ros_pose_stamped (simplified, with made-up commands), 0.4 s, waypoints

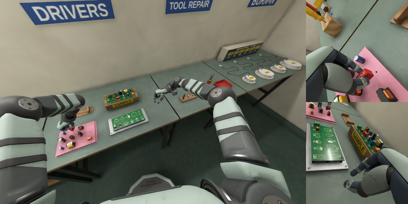R 599 -106 107, -32 30 -90, 48 87 12, 4, tips 13 27 104, 13 51 106, 6 37 62, -9 34 55. L 503 457 55, 0 0 -100, 22 -97 0, 1, tips 13 -29 104, 14 -49 105, 5 -37 57, -9 -34 50. Base. Camera 134 -10 651, 65 -10 -76, -14 -99 0
right_pose: {position: {x: 0.5992, y: -0.1061, z: 0.1070}, orientation: {x: -0.232, y: -0.946, z: -0.111, w: 0.197}}
right_gripper: {position: 0.0042}
right_thumb: {thumb_x: 0.0132, thumb_y: 0.0274, thumb_z: 0.1044}
right_index: {index_x: 0.0133, index_y: 0.0515, index_z: 0.1056}
right_middle: {middle_x: 0.0056, middle_y: 0.0369, middle_z: 0.0619}
right_ring: {ring_x: -0.0087, ring_y: 0.0337, ring_z: 0.0549}
left_pose: {position: {x: 0.5026, y: 0.4567, z: 0.0548}, orientation: {x: -0.994, y: -0.113, z: -0.002, w: 0.000}}
left_gripper: {position: 0.0010}
left_thumb: {thumb_x: 0.0128, thumb_y: -0.0292, thumb_z: 0.1043}
left_index: {index_x: 0.0136, index_y: -0.0489, index_z: 0.1053}
left_middle: {middle_x: 0.0053, middle_y: -0.0367, middle_z: 0.0567}
left_ring: {ring_x: -0.0086, ring_y: -0.0341, ring_z: 0.0505}
base: {forward: 0.0000, left: 0.0000, turn_left: 0.000}

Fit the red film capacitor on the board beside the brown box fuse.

right_pose: {position: {x: 0.5986, y: -0.1067, z: 0.1074}, orientation: {x: -0.232, y: -0.946, z: -0.111, w: 0.196}}
right_thumb: {thumb_x: 0.0133, thumb_y: 0.0272, thumb_z: 0.1045}
right_index: {index_x: 0.0132, index_y: 0.0516, index_z: 0.1056}
right_middle: {middle_x: 0.0056, middle_y: 0.0363, middle_z: 0.0616}
right_ring: {ring_x: -0.0087, ring_y: 0.0337, ring_z: 0.0550}
left_pose: {position: {x: 0.5035, y: 0.3584, z: 0.0724}, orientation: {x: -0.994, y: 0.113, z: -0.004, w: -0.001}}
left_gripper: {position: 0.0001}
left_thumb: {thumb_x: 0.0136, thumb_y: -0.0389, thumb_z: 0.1007}
left_index: {index_x: 0.0151, index_y: -0.0386, index_z: 0.1018}
left_middle: {middle_x: 0.0053, middle_y: -0.0372, middle_z: 0.0535}
left_ring: {ring_x: -0.0086, ring_y: -0.0355, ring_z: 0.0479}
base: {forward: 0.0001, left: 0.0000, turn_left: 0.000}
